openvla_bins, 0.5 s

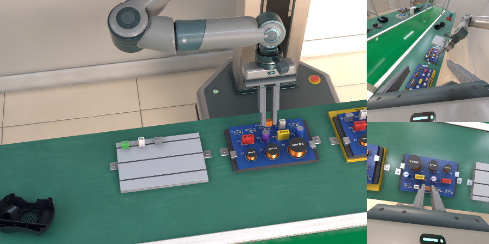R 225 -6 1622, 7 85 53, -99 13 -8, 19. L 594 -197 1434, -75 61 26, -55 -79 29, 128. Base. Camera 1306, -2 -63 -77

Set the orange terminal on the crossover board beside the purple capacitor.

128 130 130 128 128 128 0 128 128 128 128 128 128 255 128 128 128
